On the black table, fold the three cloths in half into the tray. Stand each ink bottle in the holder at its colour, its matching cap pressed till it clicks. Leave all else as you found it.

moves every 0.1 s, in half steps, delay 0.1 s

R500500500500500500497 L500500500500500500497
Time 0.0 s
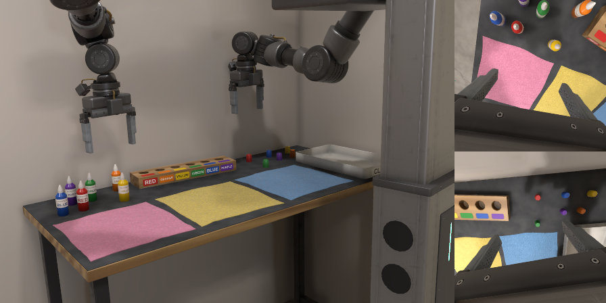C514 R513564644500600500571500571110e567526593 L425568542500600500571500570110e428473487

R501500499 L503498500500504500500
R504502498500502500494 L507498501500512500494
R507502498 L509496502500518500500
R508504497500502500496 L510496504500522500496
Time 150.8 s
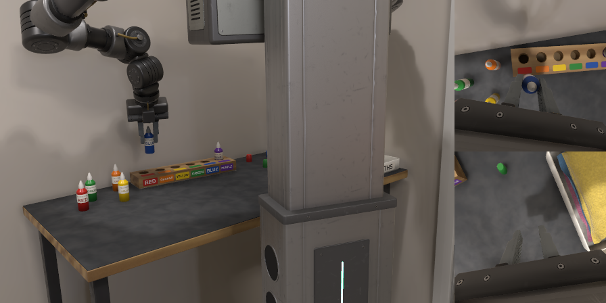C514 R551581604493598519593500536030e608482605 L441575591492593536597500523027e397494534

L546502548501502501500
L546502545
L544502543500502500500e547500540
L543504542e546496539
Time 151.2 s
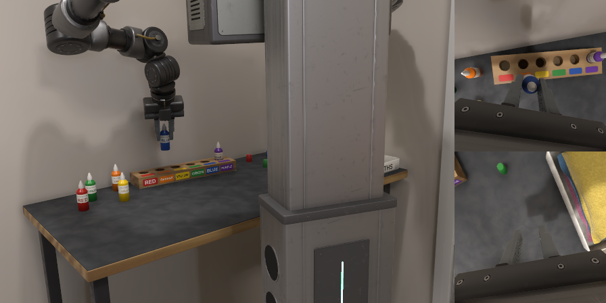C514 R551581604493598519593500536030e608482605 L451576601492593537598500522027e407496543

L541504541
L541504541
L540506542
L542510543500502500500
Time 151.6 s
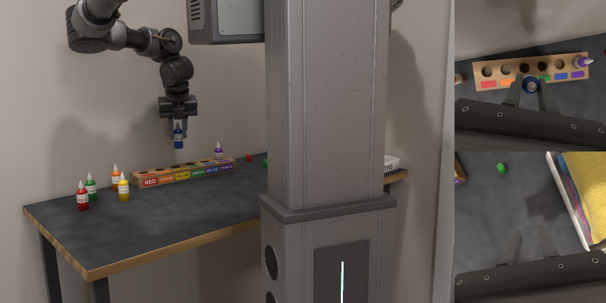C514 R551581604493598519593500536030e608482605 L460577610492593536598500521027e417496550

L541512541
L538514538503502500500
L536516535503502500500
L531518531
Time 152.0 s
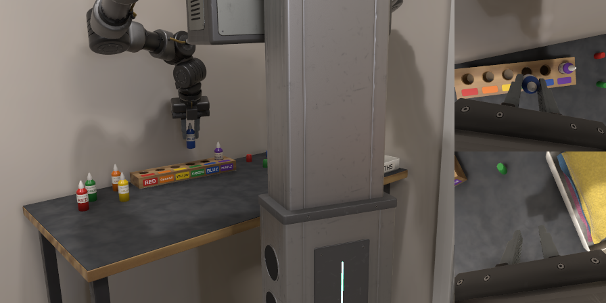C514 R551581604493598519593500536030e608482605 L468579619492593536598500520027e427497556

L527518527
L524520522
L519520518
L515520514
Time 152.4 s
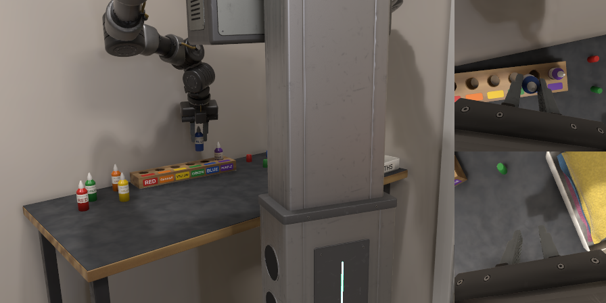C514 R551581604493598519593500536030e608482605 L474583624493593537598500520027e436499558

L509520511
L506522508
L504524504e517504502
L504524501
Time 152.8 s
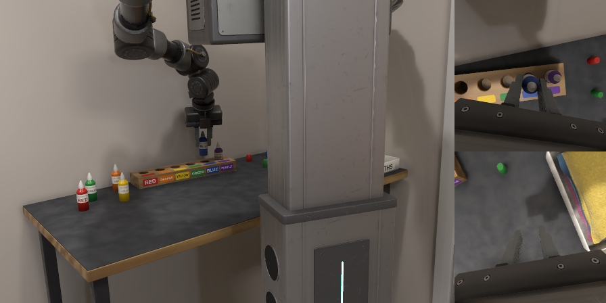C514 R551581604493598519593500536030e608482605 L476588627493593537598500520027e441501559

L501514501
hold
L500500500
hold
hold
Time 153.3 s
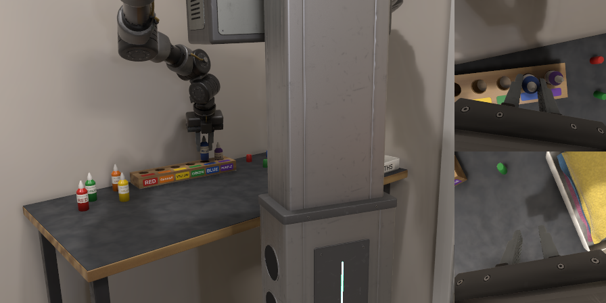C514 R551581604493598519593500536030e608482605 L477591627493593537598500520027e443502559

L500500500
L500502500
L500506500
L500508500
L500510500
